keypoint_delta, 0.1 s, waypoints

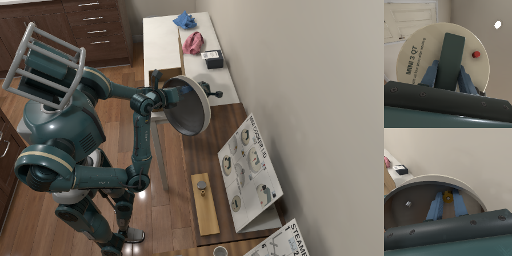R -51 702 876, 68 27 68, 71 -48 -52, 21. L -31 798 912, -20 -45 -87, -22 -85 48, 40. Base. Camera 1196, -3 72 69, 100 5 0

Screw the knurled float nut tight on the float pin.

R498500499516488489486508511 L484477522518560464493496508 B500500500
